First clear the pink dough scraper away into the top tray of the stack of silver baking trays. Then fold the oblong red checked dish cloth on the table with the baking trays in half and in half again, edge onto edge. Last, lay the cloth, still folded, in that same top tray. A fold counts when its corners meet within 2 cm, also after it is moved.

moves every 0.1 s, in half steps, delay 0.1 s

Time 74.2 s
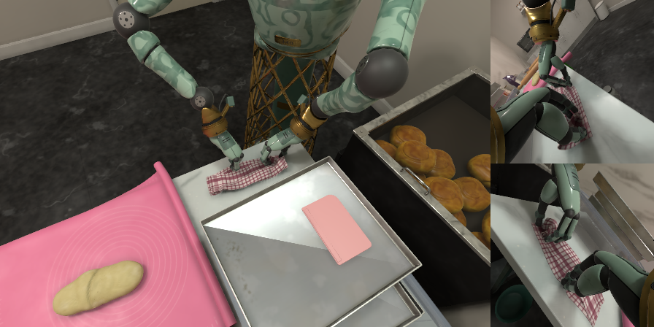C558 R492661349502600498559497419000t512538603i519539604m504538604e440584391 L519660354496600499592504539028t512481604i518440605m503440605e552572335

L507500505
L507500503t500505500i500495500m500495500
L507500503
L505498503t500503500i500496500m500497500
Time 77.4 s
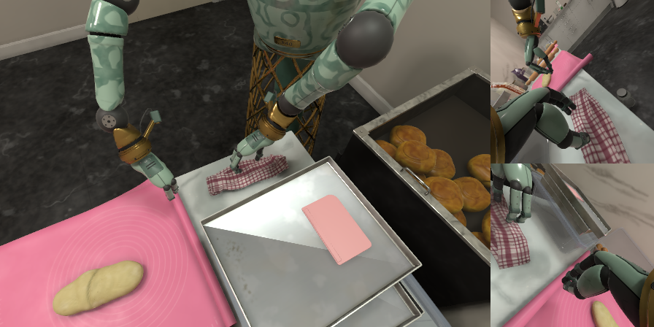C558 R457642320503600498567496426000t512537603i519542606m503540604e447559373 L501650344498600499586502550045t512489604i518431605m503432605e542559338

Rt500501500
Rt500501500
R503500505
hold
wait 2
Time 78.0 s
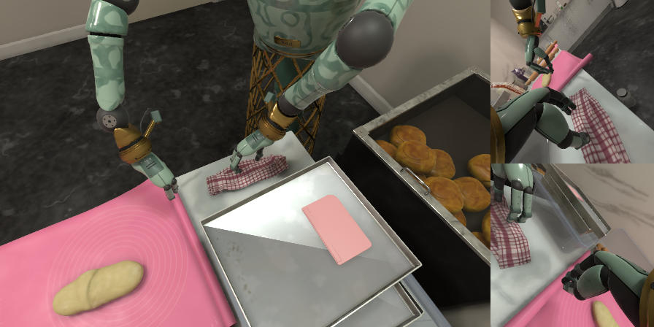C558 R457642320503600498567496426000t512536603i519542605m503540604e447559373 L501650344498600499586502550045t512489604i518431605m503432605e542559338

L502518502500502500500
L502536502500504500500
L502540502
L502534502
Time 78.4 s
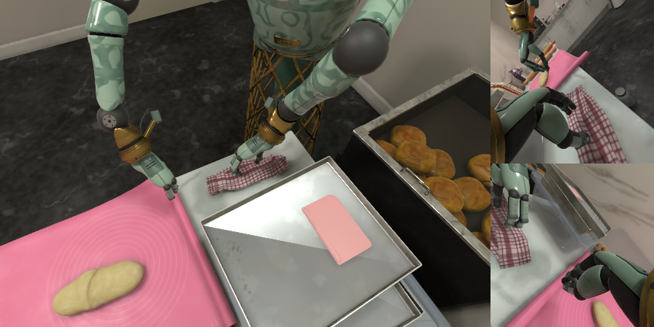C558 R457642320503600498567496426000t512536603i519542605m503540604e447559373 L501655344498600499587502549045t512489604i518431605m503432605e542563338

L502528502
L502520502
L502512502
L503508503
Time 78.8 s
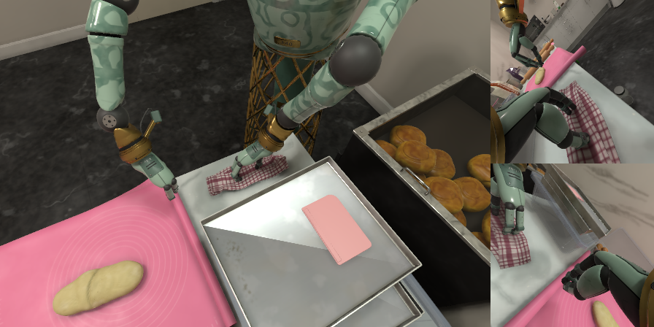C558 R457642320503600498567496426000t512536603i519542605m503540604e447559373 L501660344498600499587502549045t512489604i518431605m503432605e542569339

Lt501501501
hold
Lt501496500i500502500m500501500
Lt502490499i500506499m500503499
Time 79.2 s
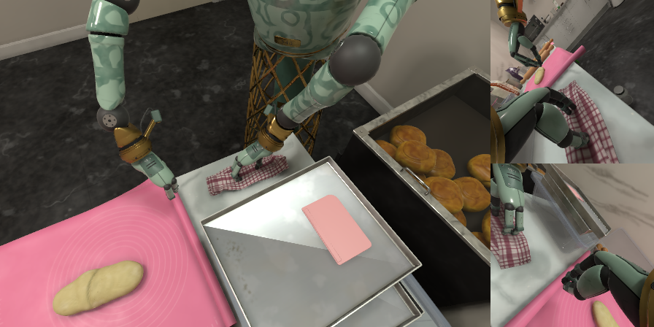C558 R457642320503600498567496426000t512536603i519542605m503540604e447559373 L501660344498600499587502549045t512489604i518431605m503432605e542569339

Lt502484498i500510499m500505499
Lt502483497i500510499m500506499
R502498502 Lt501486497i500509499m500506499
Lt501493499m500505500
